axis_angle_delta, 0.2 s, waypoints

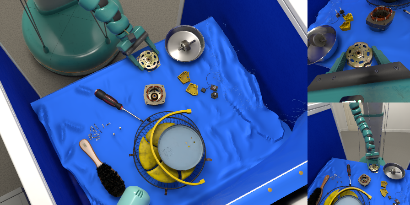R 584 139 21, 76 30 -58, 36 -93 0, 76. Camera 1124 -160 1638, -23 14 -96, 46 89 2

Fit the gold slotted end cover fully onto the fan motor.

position: 0.0 0.0 0.5; rotation: 0.08 0.06 -1.00 0.3; gripper: 6.6
